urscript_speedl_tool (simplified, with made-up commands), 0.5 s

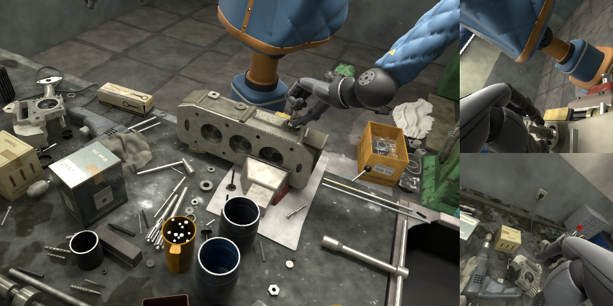R -236 280 800, 0 100 0, -87 0 -49, 96, tips 17 -13 122, 29 106 124, 6 107 125, -18 107 121. L 198 460 648, -45 89 6, 27 20 -94, 9, tips 17 -29 123, 25 -64 125, 6 -44 75, -13 -40 66. Camera 647, 6 68 73, 100 -9 0

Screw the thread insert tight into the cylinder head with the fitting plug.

right: speedl(in_tool([0.000, 0.000, 0.000, 0.00, 0.00, 0.00]), a=5)
right: rq_move(0)
right: set_thumb([0.000, 0.000, 0.000])
right: set_index([0.000, 0.000, 0.000])
right: set_middle([0.000, 0.000, 0.000])
right: set_ring([0.000, 0.000, 0.000])
left: speedl(in_tool([0.000, 0.000, 0.001, 0.01, 0.01, 0.01]), a=5)
left: rq_move(255)
left: set_thumb([0.006, -0.051, -0.021])
left: set_index([-0.005, 0.054, -0.027])
left: set_middle([0.000, 0.000, -0.006])
left: set_ring([0.000, -0.001, -0.005])
